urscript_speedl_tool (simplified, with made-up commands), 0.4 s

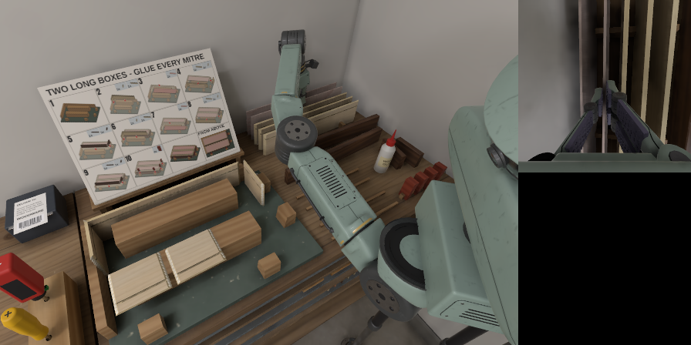R 140 585 945, 17 96 23, 50 12 -86, 4. Base. Camera 693, -1 71 70, 100 1 0

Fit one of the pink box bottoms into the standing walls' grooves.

speedl(in_tool([0.025, -0.001, -0.086, 0.00, 0.00, 0.00]), a=5)
rq_move(255)
set_base([0.000, 0.000, 0.000])
